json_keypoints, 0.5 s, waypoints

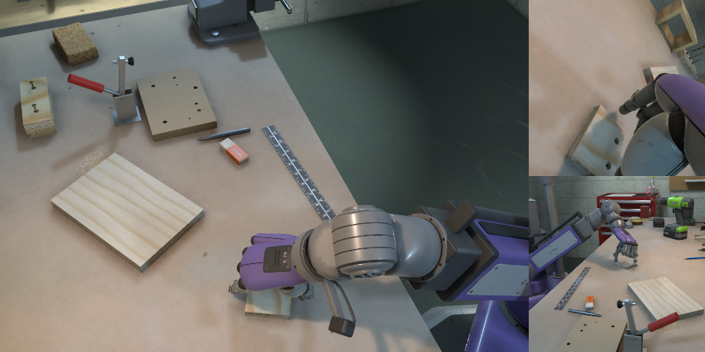R 450 326 23, 11 -28 -95, 94 35 0, 54, tips 15 -2 122, 16 97 121, 7 36 87, -9 31 78, -18 32 70. Camera 248 736 761, 30 -61 -74, -89 -45 0
{"arm": {"points": [437.2, 359.1, 137.0, 415.3, 312.6, 22.5, 484.5, 338.5, 22.6], "thumb": [15.1, -2.3, 122.0], "index": [15.5, 96.9, 120.6], "middle": [6.5, 36.3, 86.5], "ring": [-8.6, 31.5, 77.8], "little": [-18.5, 31.9, 70.2]}}

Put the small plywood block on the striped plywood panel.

{"arm": {"points": [436.8, 358.4, 124.6, 414.9, 311.9, 10.1, 484.0, 337.7, 10.1], "thumb": [15.1, -2.1, 121.8], "index": [14.7, 96.5, 120.7], "middle": [6.5, 36.4, 86.5], "ring": [-8.7, 31.4, 77.5], "little": [-17.3, 32.2, 70.5]}}
